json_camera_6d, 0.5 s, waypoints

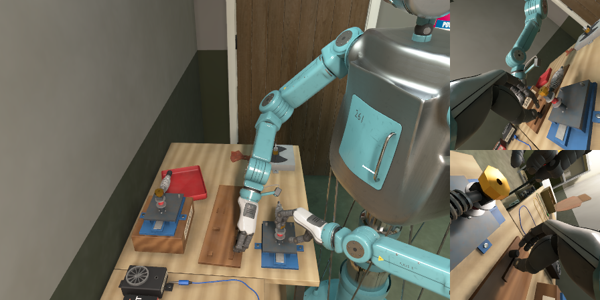R 42 277 1019, -31 79 54, -9 54 -84, 28, tips 15 25 124, 24 67 125, 7 68 125. L 172 227 943, -47 52 71, 55 80 -22, 32, tips 16 -23 124, 24 -71 125, 6 -71 125. Base. Camera 825, -3 -85 -53
{"right": {"position": [0.042, 0.277, 1.019], "rotation": [0.948, 0.306, 0.094, -0.090, 0.536, -0.839], "gripper": 0.028, "thumb": [0.015, 0.025, 0.124], "index": [0.024, 0.067, 0.125], "middle": [0.007, 0.068, 0.125]}, "left": {"position": [0.172, 0.227, 0.943], "rotation": [0.688, -0.287, 0.666, 0.552, 0.803, -0.224], "gripper": 0.032, "thumb": [0.016, -0.023, 0.124], "index": [0.024, -0.071, 0.125], "middle": [0.006, -0.071, 0.125]}, "base": [0.000, 0.000, 0.000]}

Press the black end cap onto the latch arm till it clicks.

{"right": {"position": [0.042, 0.291, 1.029], "rotation": [0.947, 0.307, 0.094, -0.090, 0.536, -0.840], "gripper": 0.026, "thumb": [0.015, 0.026, 0.125], "index": [0.024, 0.067, 0.126], "middle": [0.007, 0.067, 0.125]}, "left": {"position": [0.172, 0.227, 0.944], "rotation": [0.688, -0.286, 0.667, 0.552, 0.803, -0.224], "gripper": 0.032, "thumb": [0.016, -0.023, 0.124], "index": [0.024, -0.070, 0.125], "middle": [0.006, -0.070, 0.125]}, "base": [0.000, 0.000, 0.000]}
